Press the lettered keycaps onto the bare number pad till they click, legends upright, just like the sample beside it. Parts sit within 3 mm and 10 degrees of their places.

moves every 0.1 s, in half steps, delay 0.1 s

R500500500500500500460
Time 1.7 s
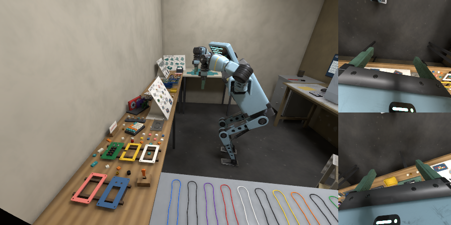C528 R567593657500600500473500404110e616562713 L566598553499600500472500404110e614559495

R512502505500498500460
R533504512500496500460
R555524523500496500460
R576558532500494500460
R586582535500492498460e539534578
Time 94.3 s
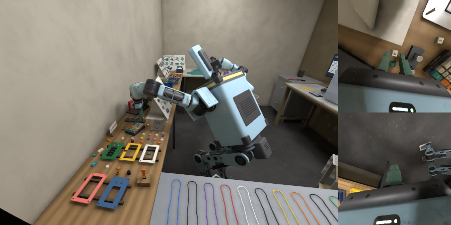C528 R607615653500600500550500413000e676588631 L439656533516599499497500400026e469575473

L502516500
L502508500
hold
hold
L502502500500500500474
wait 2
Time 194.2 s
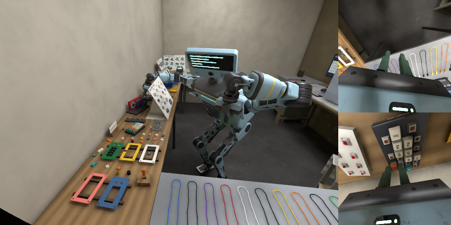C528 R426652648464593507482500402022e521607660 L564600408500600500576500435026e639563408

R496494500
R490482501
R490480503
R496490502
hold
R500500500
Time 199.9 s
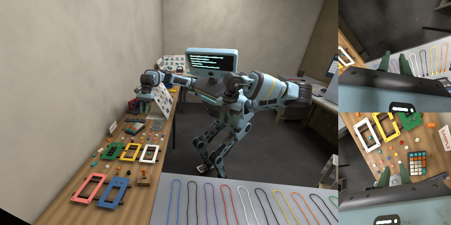C528 R454618469485593467409500540026e487580559 L564600408500600500576500435026e639563408

R493604444490528507500
R486594461492518504500
R485576475494510504500
R487552485
R491532490
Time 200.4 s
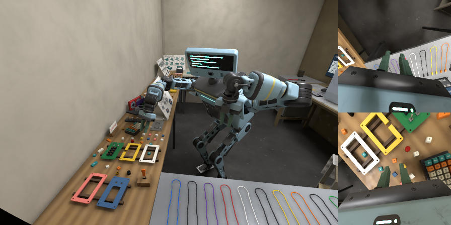C528 R452643454473589464420501560026e489590548 L564600408500600500576500435026e639563408

R496516496
R498508498
hold
hold
hold
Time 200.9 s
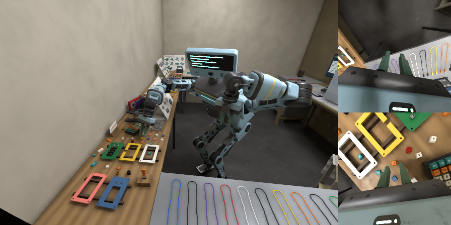C528 R451648453473589464420500561026e489594546 L564600408500600500576500435026e639563408

R496512492500502500500
R491526482500504500500
R495536484
R497538490500502500500
R496536492
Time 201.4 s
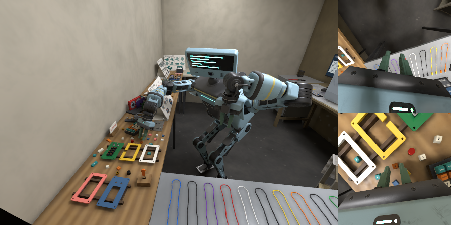C528 R450654450472589464422500562026e491597543 L564600407500600500576500435026e639563408

R494528492
R496516496
R498508498
hold
hold
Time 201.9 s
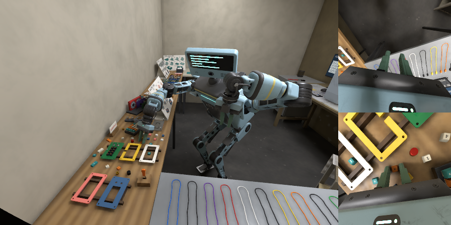C528 R449659449472589464422501562026e492601540 L564600408500600500576500435026e639563408

hold
R500506500500500500474
hold
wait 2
R500496502
R504482506
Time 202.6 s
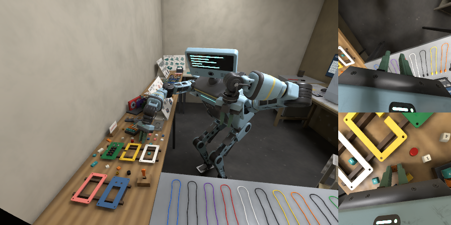C528 R449659449472589464422501562017e492601540 L564600408500600500576500435026e639563408

R507456510
R507436518
R500416526502498500500
R492400535504496498500
R482392543504496496500
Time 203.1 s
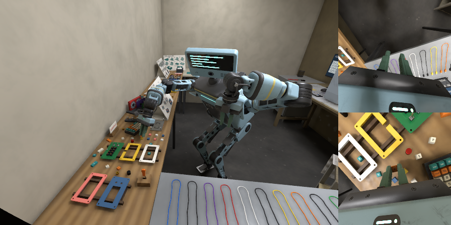C528 R450645453472589464421500562017e490593546 L564600408500600500576500435026e639563408

R475394552504494498500
R467400560504494498500
R466406568504492496500
R464414576504492496500
R465422584504492498500
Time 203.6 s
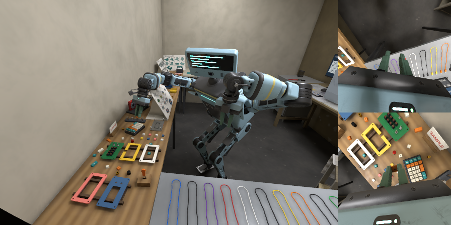C528 R444619466476591466418500558017e488580556 L564600408500600500576500435026e639563408

R467430592504490498500e493468556
R470438600504490498500e494470564
R472448606502490498500
R474458610502490498500
R477466614502490500500
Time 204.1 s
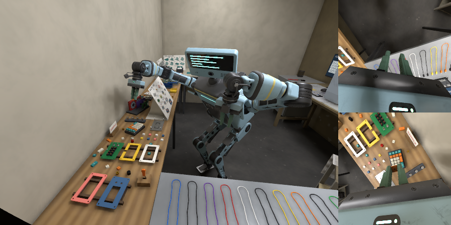C528 R434598495481592466413500549017e486572574 L564600408500600500576500435026e639563408

R481474615502490500500
R483482617502492498500
R485488619502492498500
R487494621500490500500
R491500621500492500500e513512587
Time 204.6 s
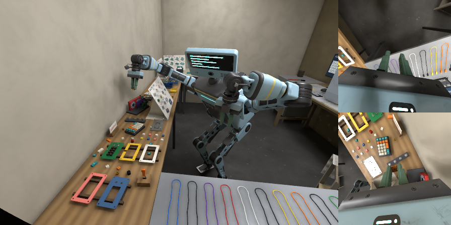C528 R429591527484593466409500541017e485573597 L564600408500600500576500435026e639563408

R493506621500492500500e517516585
R493512621500492498500e516524577
R493518621500492498500e520526573
R495524618500492500500e522528571
R497528616498492500500e522538567
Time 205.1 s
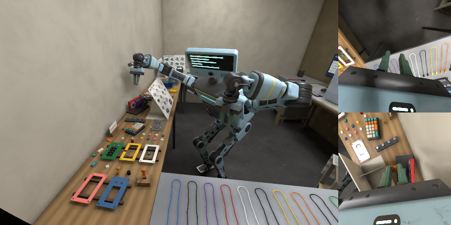C528 R426594561487592464406500534017e489579620 L564600408500600500576500435026e639563408

R499532616498492500500e522542561
R499538616498494500500
R501542614500494500500
R502544612498494500500
R502550608498494500500
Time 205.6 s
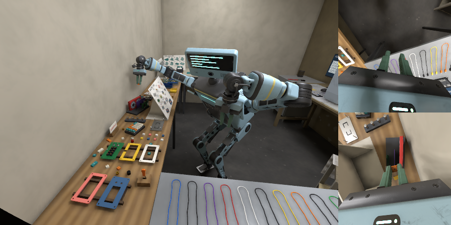C528 R426603593489591461404500527017e496589637 L564600408500600500576500435026e639563408

R500556606498494500500
R500562604498494500500
R500568602498494500500
R502574596498496500500
R501580588496496502500
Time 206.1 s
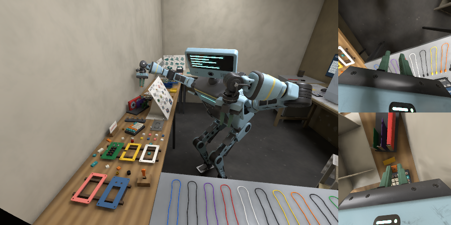C528 R426620622491590458402500521017e503597647 L564600408500600500576500435026e639563408

R499588580496496502500
R500586564
R500574540500498500500
R499556520
R498536506
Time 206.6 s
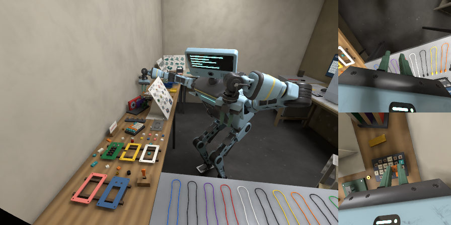C528 R426642642492589455402500518017e505603649 L564600408500600500576500435026e639563408

R500520500
R502510498
R500504500
hold
hold
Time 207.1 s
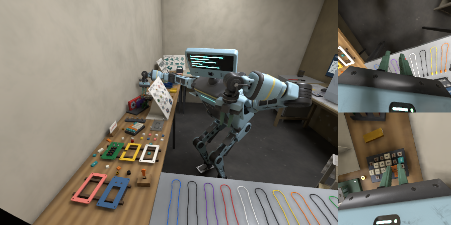C528 R426648642492589455402500518017e505604650 L564600408500600500576500435026e639563408

hold
R498506498
R496512496
R496516498
R498516500
R500510500
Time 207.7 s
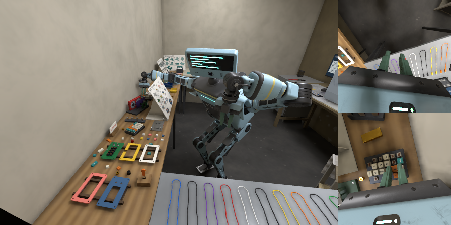C528 R425650642492589455402500518017e505605649 L564600408500600500576500435026e639563408

hold
hold
R500500500498500500510
R500502500498500500505
R500500498
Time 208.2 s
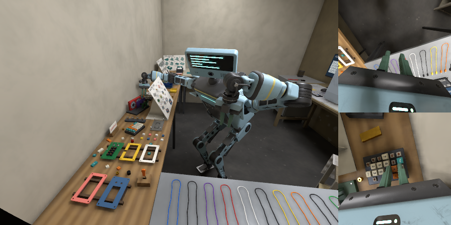C528 R425651642492589455402500518025e505605649 L564600408500600500576500435026e639563408

R500486494
R501476490
R502484492
hold
R500500500
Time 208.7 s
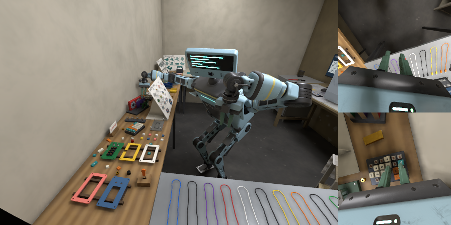C528 R425648640492589455402500518022e505605650 L564600408500600500576500435026e639563408

hold
R500500500500500500478
hold
hold
hold
R500502500
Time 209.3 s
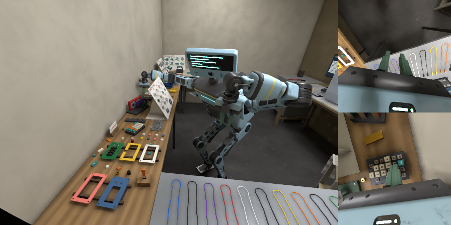C528 R425648640492589455402500518000e505605650 L564600408500600500576500435026e639563408

R500512500
R500522500502498500500
R500518500
hold
R500504500
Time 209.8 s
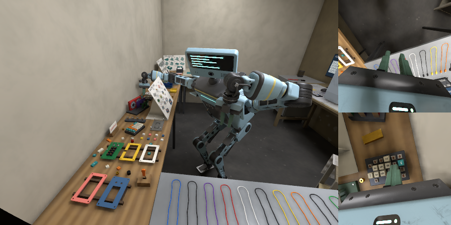C528 R425650640491589455401499517000e505605649 L565600407500600500576500435026e639563408

R500494500
R500492500
hold
hold
hold
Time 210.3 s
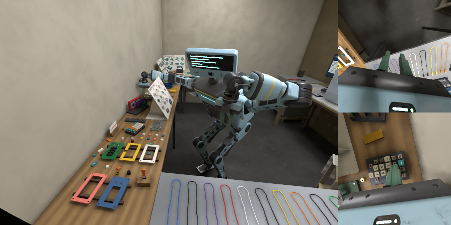C528 R425649640492589455401500517000e505605649 L564600408500600500576500435026e639563408

R499476490500506500526
R499448478498514500500
R502424460498524500500
R503410442500534500500
R502406430500542500500
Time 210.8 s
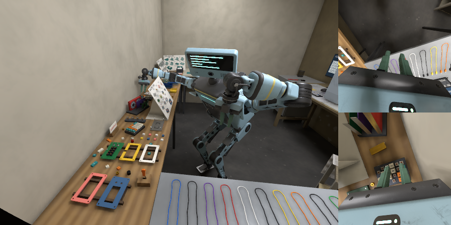C528 R425636634486589456405500531026e508603652 L564600408500600500576500435026e639563408

R502408426498546502500
R501412422496546502500
R503414420496546500500
R503416420498548500500
R503420422498548502500
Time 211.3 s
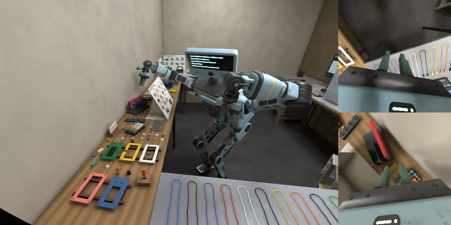C528 R426611613468588465426500568026e509601653 L564600408500600500576500435026e639563408

R503424420498548502500e468464466
R501426420498548502500
R501428422500548502500
R503436422500546502500
R502448434498540502500
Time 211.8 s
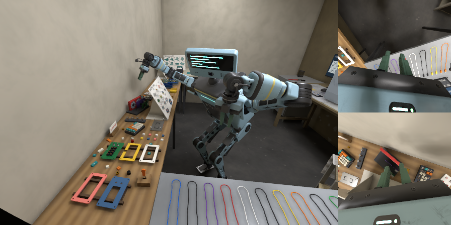C528 R427592593455587481460500592026e500591642 L564600408500600500576500435026e639563408

R501462448498532502500
R502478466500522500500
R501488480500512500500
R500494492
R500498498
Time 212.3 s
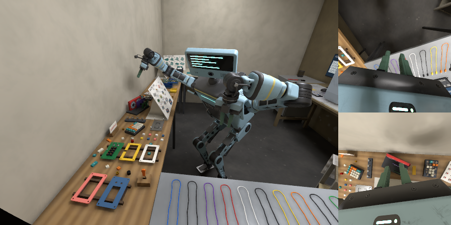C528 R428583580451587493486500599026e493584631 L564600408500600500576500435026e639563408

R500500500500500500500
hold
R500496498
R500474498500502498500
R502446492502504494500
R504422472501514490500
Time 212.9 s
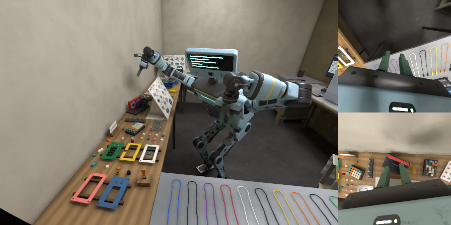C528 R428579580452587493487500599026e493582629 L564600408500600500576500435026e639563408

R509410449501524486500e492410400
R516432423501536486500e506408393
R518464403501544490500e512428395
R518502395500546496500e505456406
R518528393500544502500e499480420
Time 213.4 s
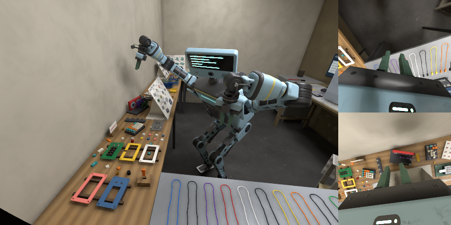C528 R432562560462592507517500599026e492562604 L564600408500600500576500435026e639563408

R518548397502542504500
R518558401502540506500
R517566405502536508500
R515570411505534510500
R513574415507532510500
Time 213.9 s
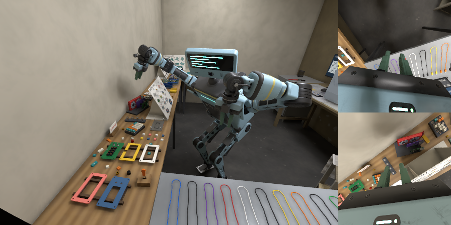C528 R436577533463590523553500585026e491561582 L564600408500600500576500435026e639563408

R513576419507528510500
R512568433507522510500
R509554451506516508500
R506536470504510504500
R503524482502506502500
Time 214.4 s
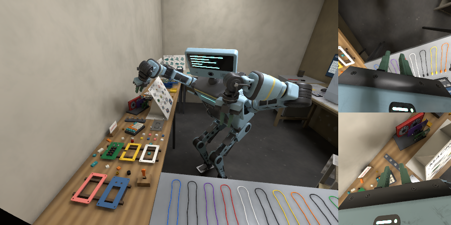C528 R440595514463585537570499571026e490569563 L564600408500600500576500435026e639563408

R500510492500504502500
R500502498
hold
hold
hold
B504503501
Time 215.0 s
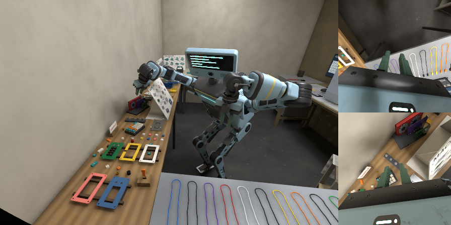C528 R440597513463585539572500569026e491570560 L564600408500600500576500435026e639563408

B510509502
B517516503
B524523505
B530527506
B534531507
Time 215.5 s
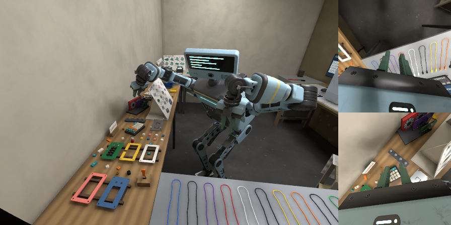C528 R437597503463585538571500570026e488570550 L563600398500600500576500435026e637563399

B535533507
B536533507
B536533507
B534531507
B530528506
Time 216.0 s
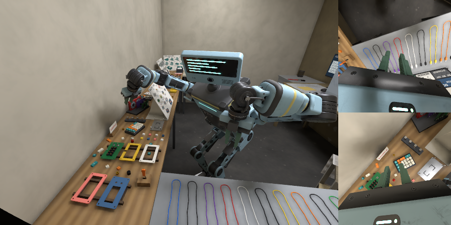C528 R430597469462585537569500572026e479570521 L558600369500600500578500438026e633563375

B525523505
B520518504
B513512502
B506505501
hold
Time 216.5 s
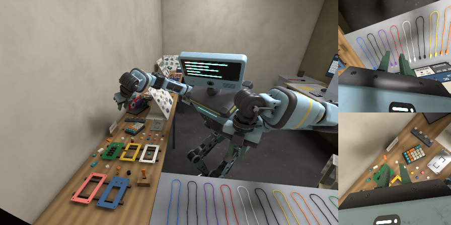C528 R426597452461585537568500573026e474570502 L556600353500600501579500439026e631563358

hold
hold
hold
hold
hold
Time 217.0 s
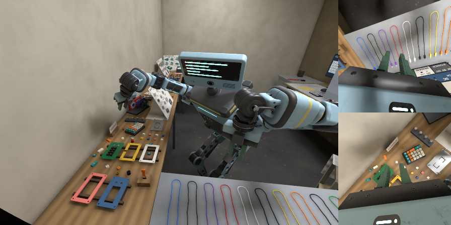C528 R426597452461585536568500573026e474570502 L556600354500600500579500439026e630563358

R494522504498504500500
R488550507498510498500
R483580511498516496500e484528507
R481600513496518496500e481534511
R481610513496518496500
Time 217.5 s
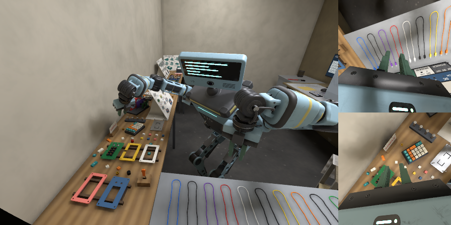C528 R423610454466586538574500567026e472575503 L556600354500600500579500439026e630563358

R481614513496518496500
R481614513496518496500
R483610511496518496500
R484592509496514498500
R488572509496510500500
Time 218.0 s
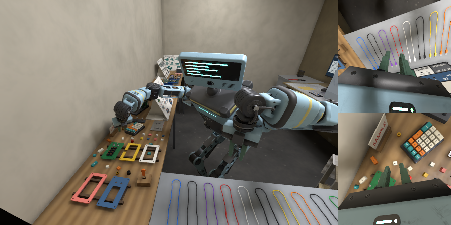C528 R418641457476588540585499553026e466590504 L556600354500600500579500439026e630563358

R492548506498506500500
R494530504498504500500
R498516502
R500508502
hold
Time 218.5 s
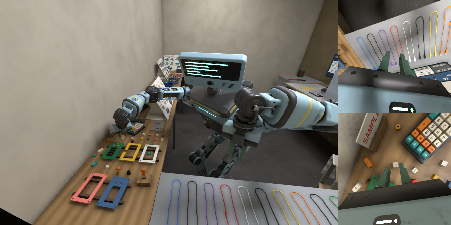C528 R416651458477589539587501549026e465597505 L556600354500600500579500439026e630563358

hold
hold
R496516506500502498500
R495534510
R493536512500502500500
R495528510
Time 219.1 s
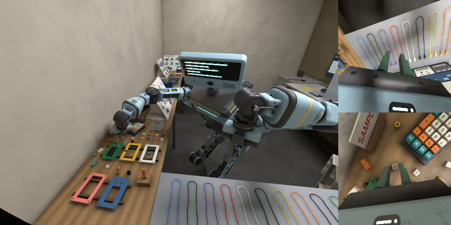C528 R415656460479589540588500548026e465599505 L556600354500600500579500439026e630563358

R498516506
R498508502
hold
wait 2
R498502500500500500474
hold
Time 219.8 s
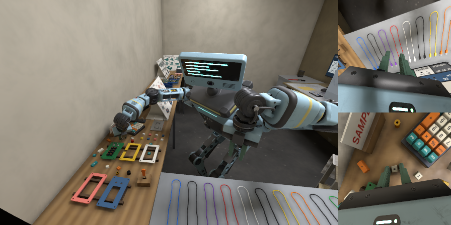C528 R415659461478589540588500548026e464601506 L556600354500600500579500439026e630563358

hold
hold
R502494498
R504482494
R507460490502498500500
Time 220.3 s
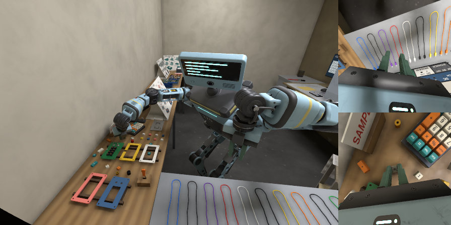C528 R415659461478589540588500548017e464600506 L556600354500600500579500439026e630563358

R509438487502496502500
R513416487504492502500
R518394493506488502500
R522384499504486502500
R526382504504484502500e511432519
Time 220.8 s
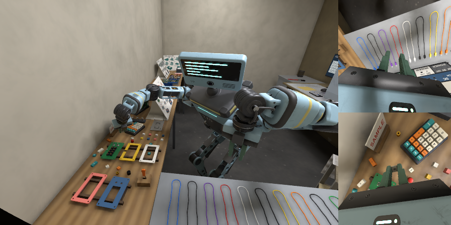C528 R418639458475588541585500553017e466591505 L556600354500600500579500439026e630563358

R529384510504484502500e515428523
R533384514502484502500e516432529
R537388520500482500500
R540390526500480498500
R544394536500478498500e521438553
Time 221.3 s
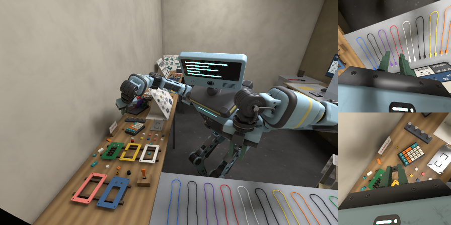C528 R427607461466586537575500566017e469572513 L556600354500600500579500439026e630563358

R551402543498476496500e528432565
R551422547496476494500e526444571
R545450544496476494500e516468567
R532476536498480494500
R519492525500488496500
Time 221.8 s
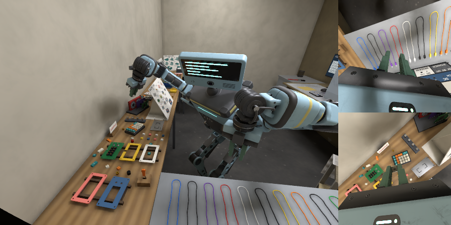C528 R439584472461588528559501580017e475557531 L556600354500600500579500439026e630563358

R511500513500494498500
hold
hold
hold
B498498499
B493493494
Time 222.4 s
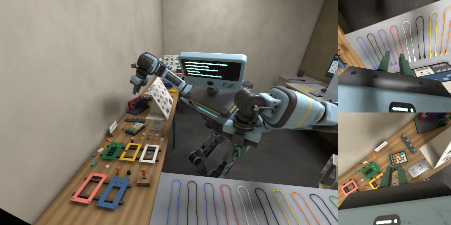C528 R443583476461589524552500585017e475557536 L556600354500600500579500439026e630563358

B485486488
B478480483
R502500506498498500500 B472474479
B469471475
R500500502 B467469473
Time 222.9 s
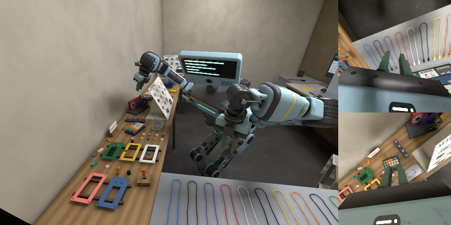C528 R445583496462589525556500583017e481558554 L553600368500600500576500435026e627563369

B466469473
B467470475
B471473477
B477478481
B483484486
